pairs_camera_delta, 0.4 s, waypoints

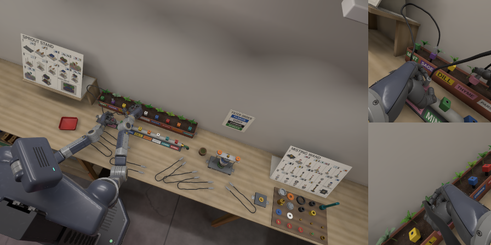R -359 -124 1588, -39 -53 75, 92 -28 29, 0, tips 19 38 103, 20 52 106, 7 45 63, -10 43 56, -22 41 51. L -502 -35 1596, 62 -11 77, 51 81 -30, 12, tips 17 -28 106, 17 -66 108, 6 -44 74, -10 -40 66, -22 -39 60. Base. Camera 1471, 15 -51 -85

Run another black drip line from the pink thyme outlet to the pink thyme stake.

R: position x=-4 y=+17 z=+19 rotation rx=-1.6 ry=-0.1 rz=+0.3 grip=+1 thumb thumb_x=+1 thumb_y=+16 thumb_z=-7 index index_x=+3 index_y=-16 index_z=-9 middle middle_x=+0 middle_y=+0 middle_z=+1 ring ring_x=-1 ring_y=+0 ring_z=+0 little little_x=+1 little_y=+0 little_z=+0 | L: position x=+1 y=-1 z=+4 rotation rx=-0.1 ry=-0.1 rz=+0.0 grip=+1 thumb thumb_x=+0 thumb_y=+0 thumb_z=+0 index index_x=+0 index_y=+1 index_z=+0 middle middle_x=+0 middle_y=+0 middle_z=+0 ring ring_x=+0 ring_y=+0 ring_z=+0 little little_x=+0 little_y=+0 little_z=+0 | base forward=+0 left=+0 turn_left=+0.0
